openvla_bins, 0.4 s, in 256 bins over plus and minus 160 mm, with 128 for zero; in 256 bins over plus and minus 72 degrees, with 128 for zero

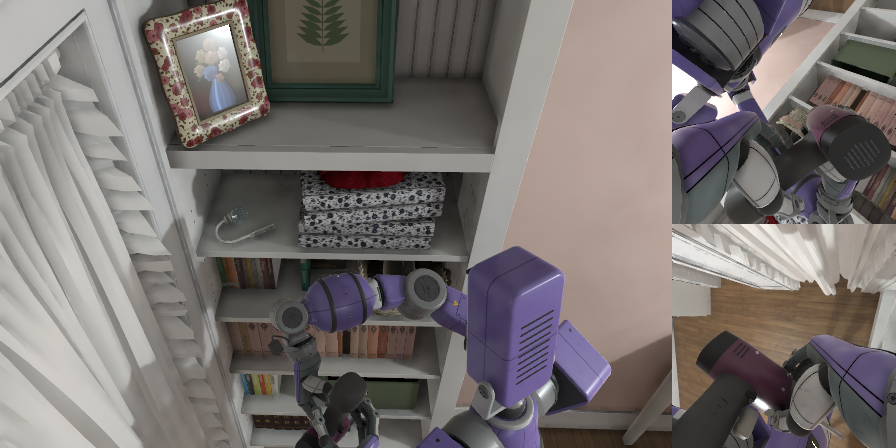R 4 381 1008, 75 58 -31, -38 77 52, 42, tips 12 21 124, 23 80 126, 5 76 126, -10 43 55. L 0 335 920, -38 -65 66, -85 -4 -52, 58, tips 14 -10 124, 21 -83 126, 4 -83 125, -13 -84 121. Camera 2285, -1 -74 -68

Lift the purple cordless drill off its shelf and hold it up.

128 128 128 128 128 128 72 128 128 128 128 128 128 128 128 128 128 128 128 129 130 128 129 125 125 131 128 125 128 128 131 128 128 130 128 128 130 128
